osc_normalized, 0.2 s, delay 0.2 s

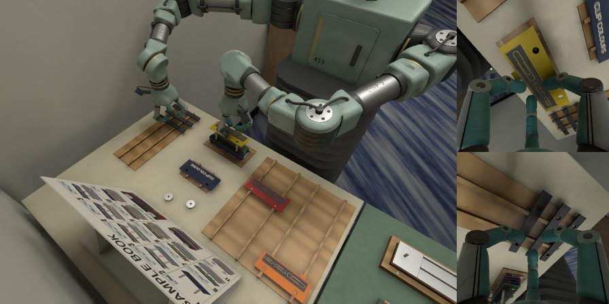R 407 -426 42, -11 0 -99, -99 -4 11, 30, tips 0 -23 133, 20 11 133, -20 11 132. L 341 -187 77, 6 0 -100, 100 4 6, 26, tips 0 25 133, 15 -11 132, -15 -11 132. Base. Camera 820 204 708, -49 -41 -77, -65 76 1

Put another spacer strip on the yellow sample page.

[0.003, -0.002, -0.087, 0.000, 0.000, 0.000, 0.58, 0.000, 0.000, 0.000, 0.000, 0.000, 0.000, 0.000, 0.000, 0.000, 0.001, 0.005, -0.020, 0.002, 0.026, 0.002, 0.84, 0.000, 0.000, 0.000, 0.000, 0.000, 0.000, 0.000, 0.000, 0.000, 0.000, 0.000, 0.000]
